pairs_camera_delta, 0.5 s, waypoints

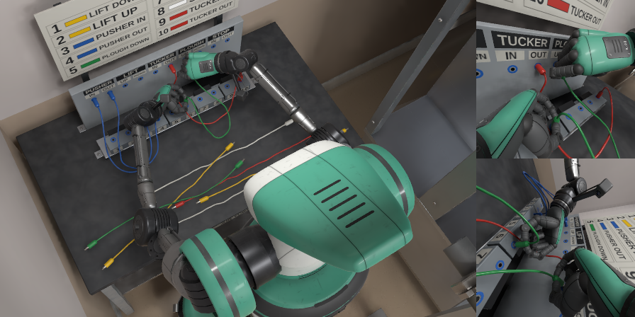R -154 -275 1595, -44 -22 87, -88 29 -37, 1, tips 15 35 106, 19 57 109, 7 45 62, -10 43 56, -23 42 51. L -159 -177 1621, 69 17 71, 20 89 -41, 2, tips 16 -34 107, 19 -57 109, 7 -45 63, -10 -43 56, -22 -42 51. Base. Camera 1492, 7 -40 -91

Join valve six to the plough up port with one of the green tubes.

R: position x=+0 y=-2 z=+2 rotation rx=+0.0 ry=+0.2 rz=+0.4 grip=-1 thumb thumb_x=+3 thumb_y=+12 thumb_z=-6 index index_x=+2 index_y=-12 index_z=-7 middle middle_x=+0 middle_y=+1 middle_z=-1 ring ring_x=+0 ring_y=+0 ring_z=+0 little little_x=+0 little_y=+0 little_z=+0 | L: position x=-1 y=+2 z=+5 rotation rx=-0.2 ry=+0.0 rz=-0.1 grip=-2 thumb thumb_x=+5 thumb_y=-26 thumb_z=-18 index index_x=+5 index_y=+24 index_z=-19 middle middle_x=+0 middle_y=+0 middle_z=+0 ring ring_x=+0 ring_y=-1 ring_z=+0 little little_x=+0 little_y=+0 little_z=+0
